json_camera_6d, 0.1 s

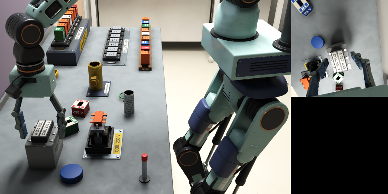R -271 90 969, 0 86 52, -100 -1 1, 88. Base. Camera 1451, 0 -86 -51
{"arm": {"position": [-0.271, 0.090, 0.969], "rotation": [-0.010, 0.515, -0.857, -1.000, -0.008, 0.007], "gripper": 0.088}, "base": [0.000, 0.000, 0.000]}

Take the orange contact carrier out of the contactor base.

{"arm": {"position": [-0.256, 0.056, 0.955], "rotation": [-0.010, 0.516, -0.857, -1.000, -0.006, 0.008], "gripper": 0.064}, "base": [0.000, 0.000, 0.000]}
